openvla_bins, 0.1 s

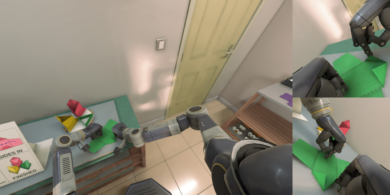R -196 246 659, -31 58 75, -72 -66 21, 0, tips 21 44 81, 17 50 125, 6 44 74, -10 40 66, -22 39 59. L -304 244 681, 16 56 82, -38 80 -47, 0, tips 21 -43 81, 19 -38 120, 6 -43 75, -10 -40 66, -22 -39 59. Base. Camera 674, 0 -72 -70

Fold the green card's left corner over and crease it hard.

125 131 129 128 128 128 0 128 128 128 128 127 128 128 128 128 128 128 128 128 128 128 128 128 128 128 128 128 0 128 128 128 128 129 128 128 128 128 128 128 128 128 128 128 128 128 128
